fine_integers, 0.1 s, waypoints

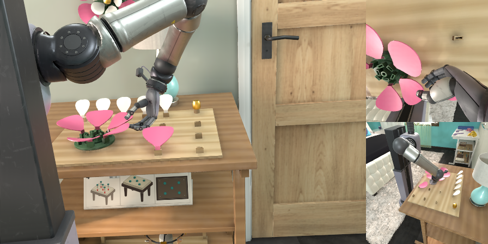R 361 -218 876, -52 80 -30, 8 -30 -95, 17, tips 13 24 105, 18 54 105, 3 54 105, -11 55 102. Base. Camera -649 -340 1237, 94 -3 -35, -6 -100 -7
36099,-21805,87641,-18448,-4502,4652,1732,1273,2431,10470,1761,5446,10538,288,5400,10479,-1069,5507,10220,0,0,0

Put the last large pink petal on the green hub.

35806,-26796,89641,-18492,-4487,4696,1773,1278,2378,10468,1758,5453,10536,291,5364,10478,-1066,5514,10218,-2,16,4
